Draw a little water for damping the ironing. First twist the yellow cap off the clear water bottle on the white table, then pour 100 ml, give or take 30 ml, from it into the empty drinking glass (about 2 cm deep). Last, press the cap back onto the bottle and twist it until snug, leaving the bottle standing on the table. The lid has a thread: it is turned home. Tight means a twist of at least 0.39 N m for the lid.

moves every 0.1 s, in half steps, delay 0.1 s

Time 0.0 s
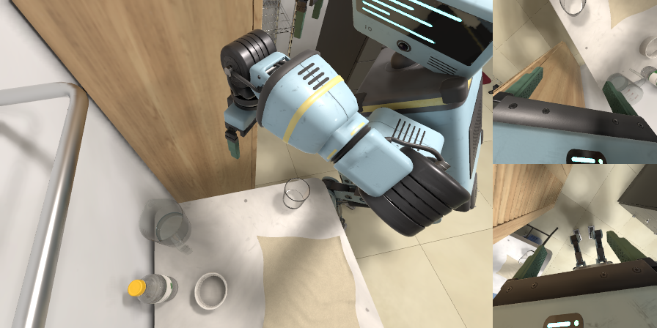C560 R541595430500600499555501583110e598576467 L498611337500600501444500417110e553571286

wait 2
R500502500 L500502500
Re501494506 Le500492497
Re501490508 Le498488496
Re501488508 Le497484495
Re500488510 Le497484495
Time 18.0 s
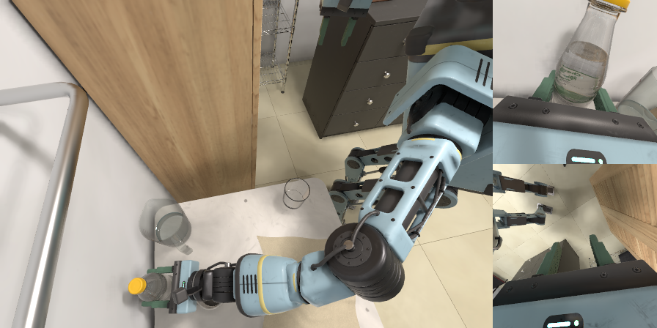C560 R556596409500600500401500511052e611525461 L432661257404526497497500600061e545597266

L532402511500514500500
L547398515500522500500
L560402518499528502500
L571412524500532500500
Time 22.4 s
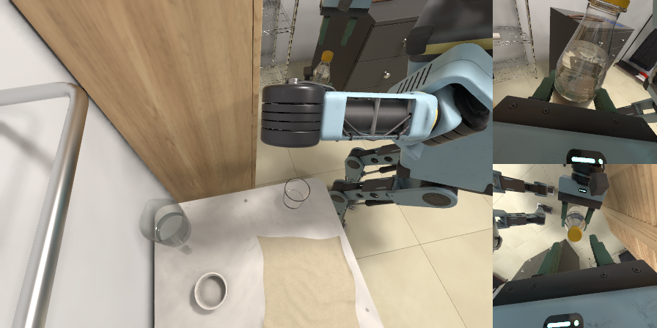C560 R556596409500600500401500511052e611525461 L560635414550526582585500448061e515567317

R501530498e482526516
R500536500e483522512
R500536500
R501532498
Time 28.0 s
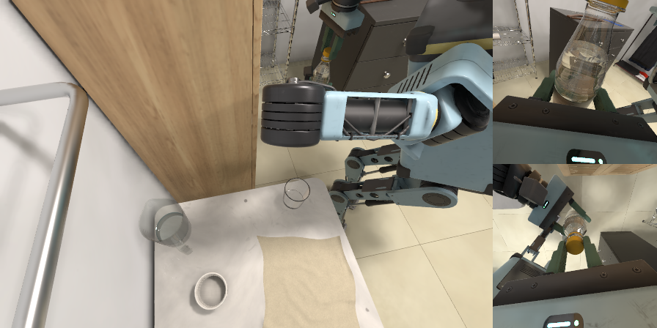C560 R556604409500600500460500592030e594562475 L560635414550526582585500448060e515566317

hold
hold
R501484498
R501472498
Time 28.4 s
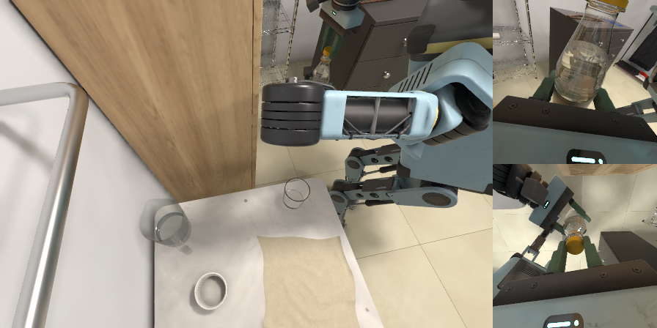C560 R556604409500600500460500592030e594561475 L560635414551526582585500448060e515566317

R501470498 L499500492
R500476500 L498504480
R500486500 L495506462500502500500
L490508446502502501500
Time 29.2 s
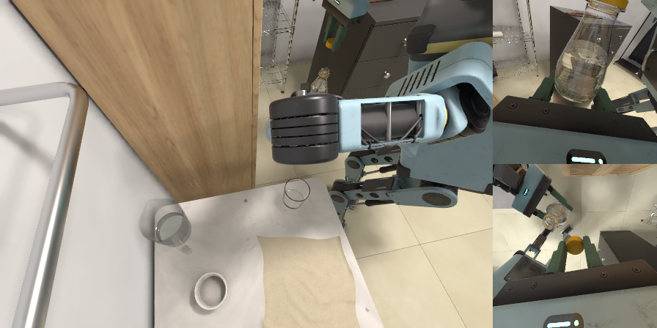C560 R556597409500600500460500592030e595558474 L555637398549526583586502449060e519563305

L441480418504486508500
L437474423504482508500
L431470426505480509500
L426470429505478512500
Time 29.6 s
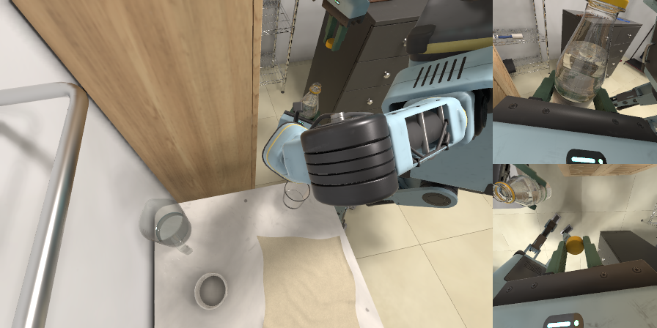C560 R556597409500600500460500592030e595558474 L543633380539526588591508458060e529555288

L423480430506476515500
L423490430506476521500
L428504431507478526500
L432514434507480529500
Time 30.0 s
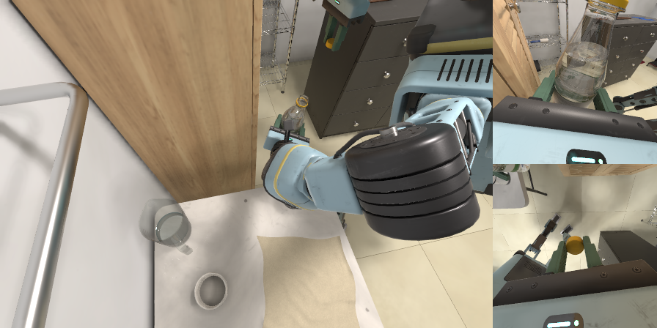C560 R556597409500600500460500592030e595558474 L527630365520525595595520474060e539550279

L440524438506482531500
L447528441505484532500
L455532445503484534500
L458532447503486534500
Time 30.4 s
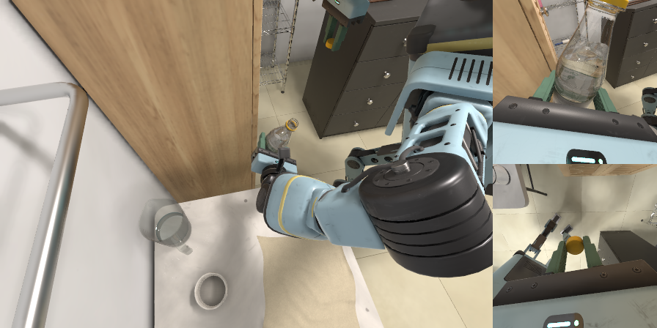C560 R556597409500600500460500592030e595558474 L514634352502524597590541488060e543555273

L464534450503488534500
L468536451502488533500
L472538452501488534500
L475536454501490534500
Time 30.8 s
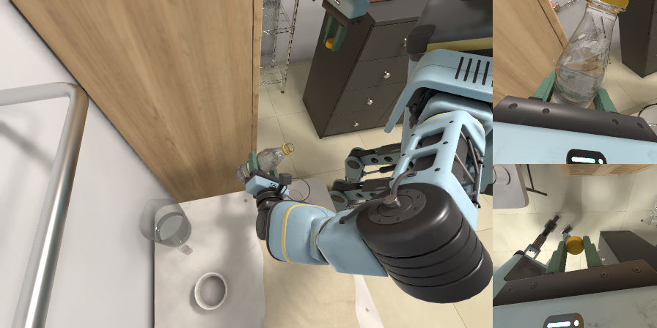C560 R556597409500600500460500592030e595558474 L507641342489520597580560496060e545564268

L480532461500492531500
L487528466498492527500
L492520475498494519500
L496510486498498512500
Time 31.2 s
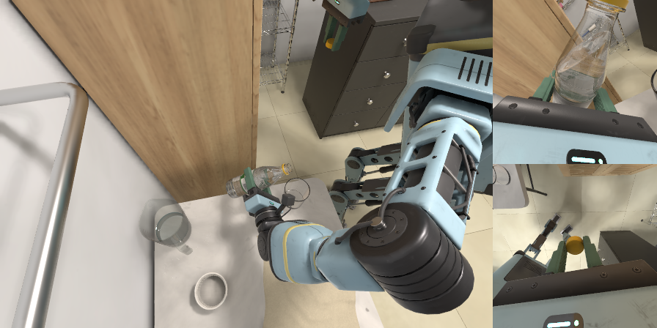C560 R556597409500600500460500592030e595558474 L502650332477516596562579502060e546572265

L497504495
hold
L500498500502500501500
hold
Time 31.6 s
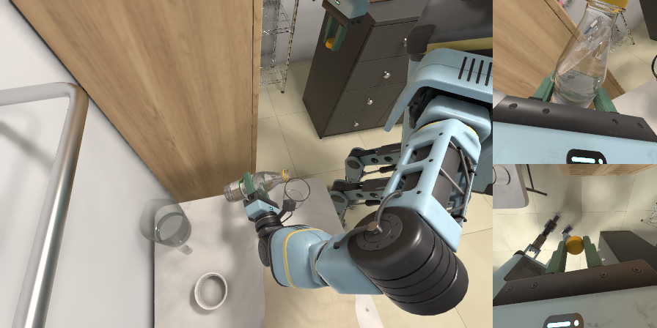C560 R556597409500600500460500592030e595558474 L501652330476515596558582502060e546574265

hold
L503504500499500514500
L504510498498498527500
L504514498499498530500
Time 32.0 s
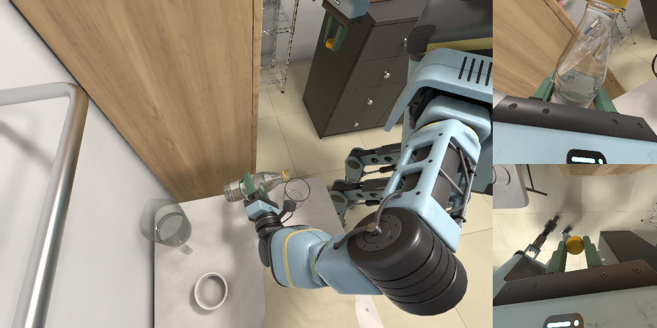C560 R556597409500600500460500592030e595558474 L501652330475514596554584502060e546574264

L500516500499500530500
L497516500497500532500
L496514499499500530500
L496510499498500524500
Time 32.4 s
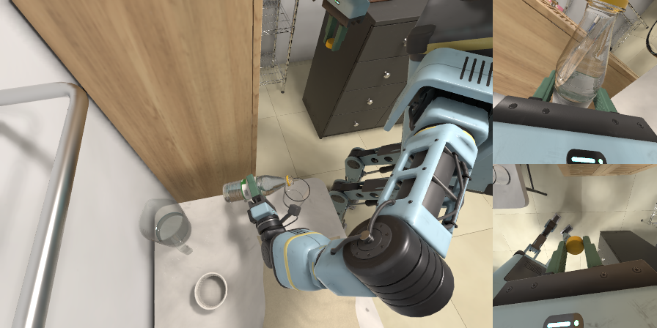C560 R556597409500600500460500592030e595558474 L501656330472509596534594501060e546581264

L497506500500500518500
L499500502500500513500
L499496502500500510500
L500494500499500507500
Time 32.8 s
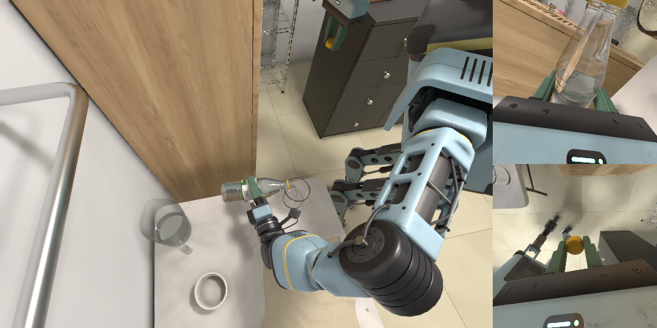C560 R556597409500600500460500592030e595558474 L500658330471505596520598501060e546585263

L500496500501500506500
L500496500
L500496500500500503500
L500496500499500504500
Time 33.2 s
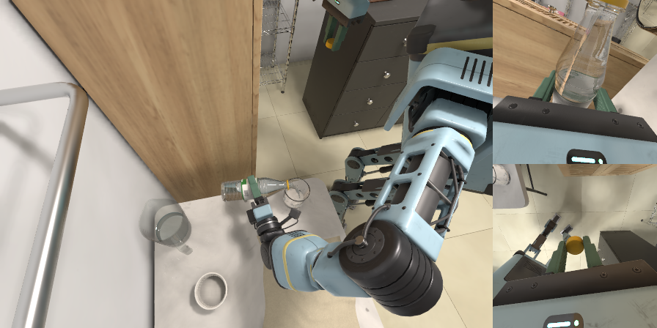C560 R556597409500600500460500592030e595558474 L500657330471504596516599501060e546585263

L500496500
L500496500500500503500
L500496500500500503500
L500496500500500503500
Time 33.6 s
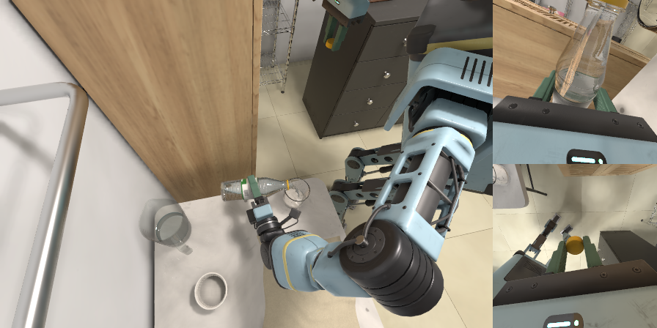C560 R556597409500600500460500592030e595558474 L500656330471503596514599501060e546584263

L500496500500500503500
L502496501500500503500
L502496501500500503500
L500496500499500504500
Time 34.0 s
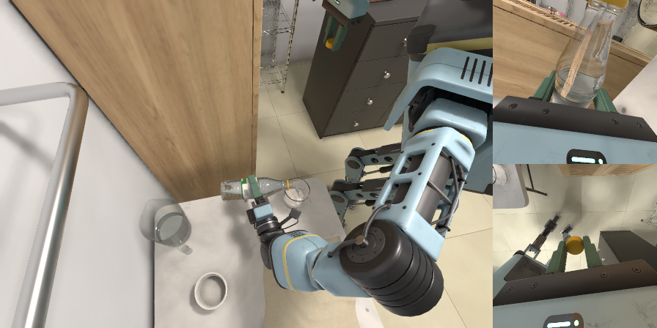C560 R556597409500600500460500592030e595558474 L500656330471503596512599501060e546584263

hold
L500496500
hold
L501504498501500493500
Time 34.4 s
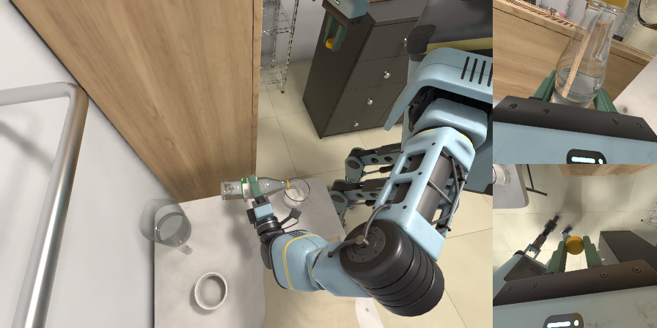C560 R556597409500600500460500592030e595558474 L500656330471503596510599500060e546584263

L503512500501500483500
L504504501502500473500
L504492501502500466500
L504480501502500463500
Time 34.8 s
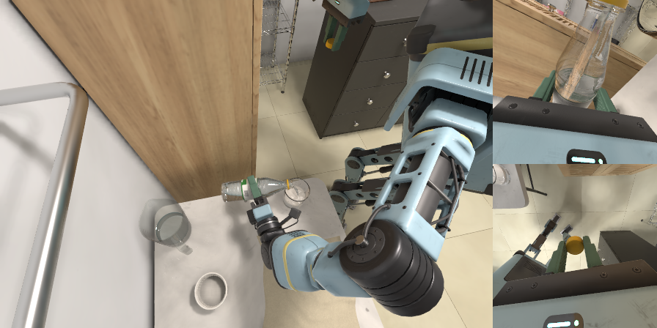C560 R556597409500600500460500592030e595558474 L501657330471506596522597501060e546584263

L507478501502500463500
L507476501502500463500
L507480501502502466500
L503488500501502480500
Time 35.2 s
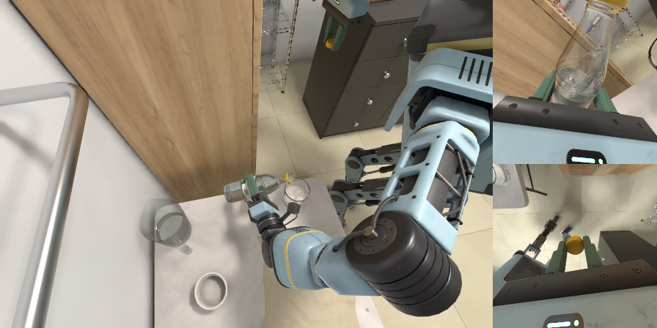C560 R556597409500600500460500592030e595558474 L502653330473513596549587502060e546575264

hold
L500498500
hold
hold
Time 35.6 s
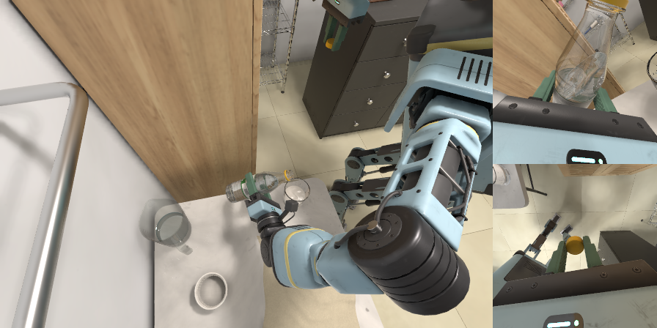C560 R556597409500600500460500592030e595558474 L502652330475515596557582502060e546573265

hold
hold
hold
hold
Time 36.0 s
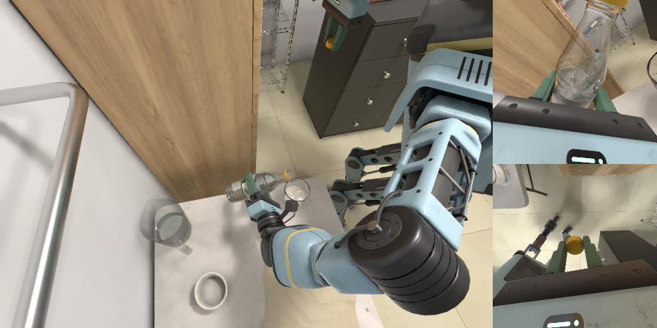C560 R556597409500600500460500592030e595558474 L502652330475515596557582502060e546573265

hold
hold
L500498500500500500500
hold
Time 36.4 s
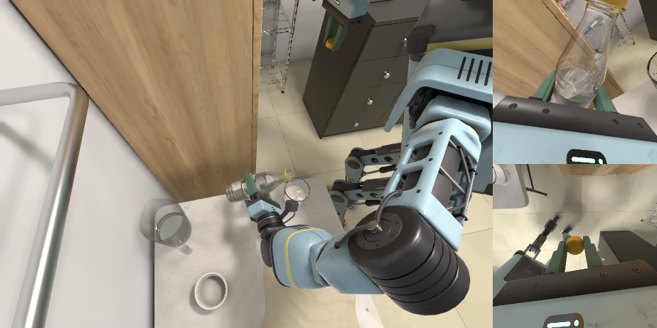C560 R556597409500600500460500592030e595558474 L502652330475515596557582502060e546573265

L502496501501500498500
L504492508499500494500
L507484516500502487500
L512472530501506477500
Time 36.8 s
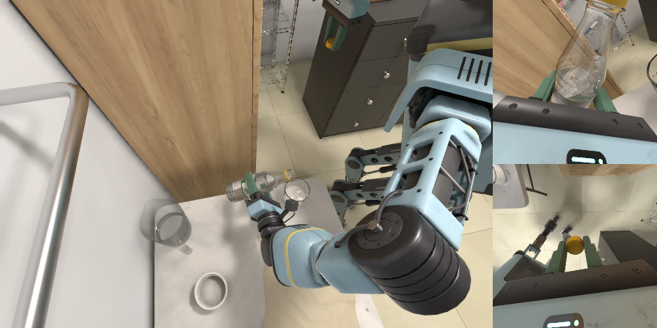C560 R556597409500600500460500592030e595558474 L503651330476515596559581502060e546572265

L518462541501510470500
L523458547501510467500
L526458550499512466500
L532458552498512465500
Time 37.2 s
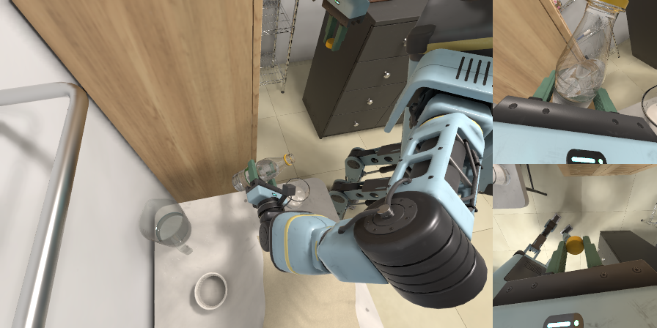C560 R556597409500600500460500592030e595558474 L506644338485519597574567499060e545565267

L537458553498512465500
L543460555497514466500
L547462556497516466500
L552466560495516468500
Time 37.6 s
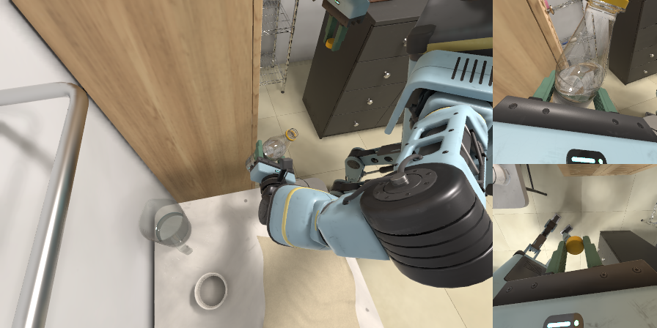C560 R556597409500600500460500592030e595558474 L513636348497523597588547491060e544555272

L559472564494518469500
L568480568493522471500
L573492572494524472500
L576508575494524479500
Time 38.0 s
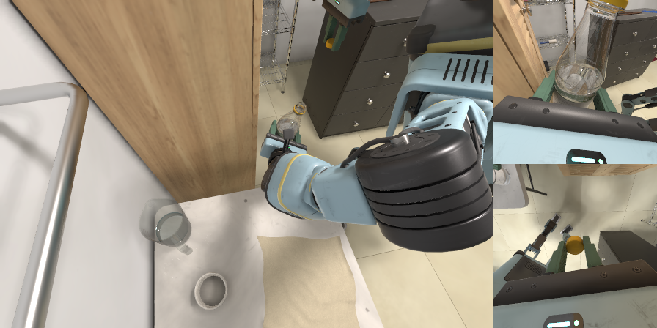C560 R556597409500600500460500592030e595558474 L527630364519526595594522476060e540549279

L577522576494524485500
L576528578496522489500
L569526580498520490500
L563522585496518492500
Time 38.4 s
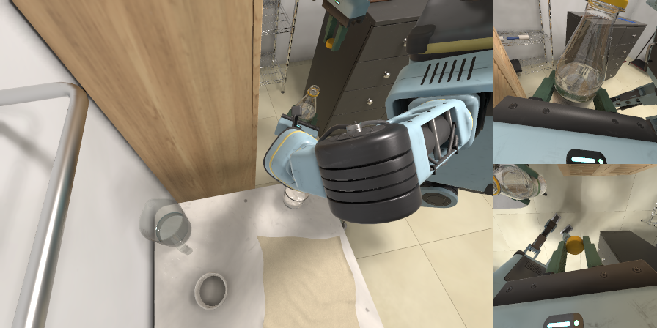C560 R556597409500600500460500592030e595558474 L543633380538526589591508458060e530557286

L559516589495516493500
L549506595497510495500
L536496592498506496500
R500508500 L522490580
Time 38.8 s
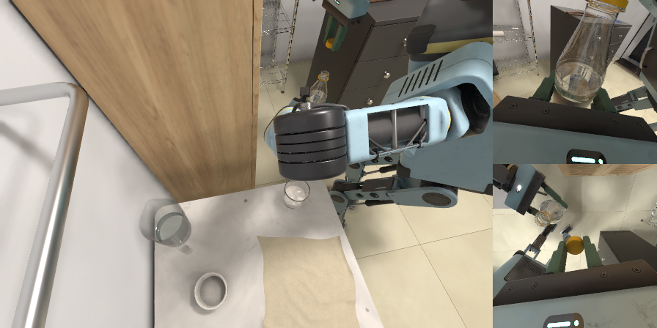C560 R556597409500600500460500592030e595558474 L556637399550526583585501448060e519565304

R500516500e499506502 L511488563500498500500e487520538
R500520500 L503490541
R501518498 L499492523
L497494510
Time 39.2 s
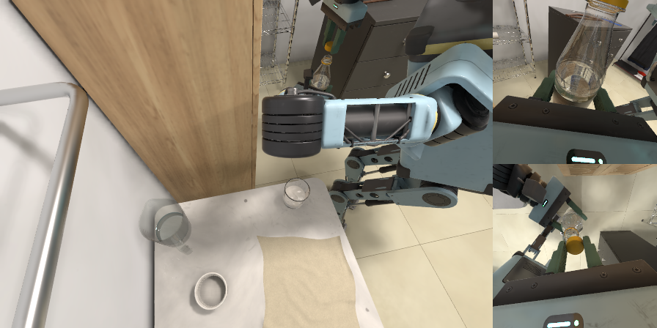C560 R556600409500600500460500592030e594560474 L560635413551526582585500447060e515569314

hold
hold
R500500500
hold
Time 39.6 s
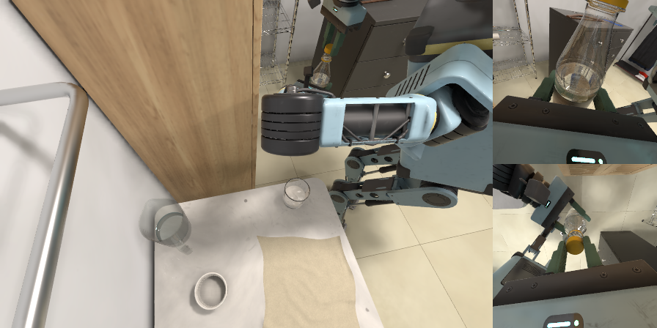C560 R556601409500600500460500592030e594560475 L560635414551526582585500447060e515569315

R500502503
R500508503
R500514503
R497514503
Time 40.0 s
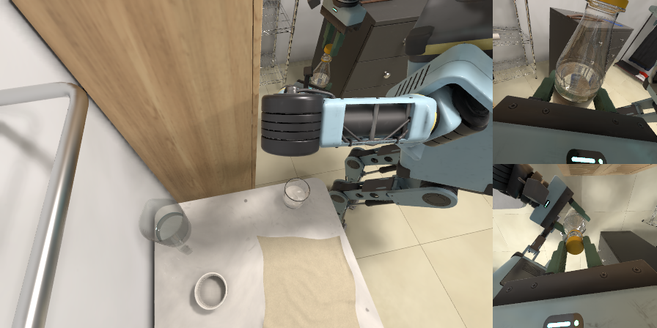C560 R556602409500600500460500592030e594561475 L560635414551526582585500448060e515569315

R497508503
R500504503
R503502500
R503502497
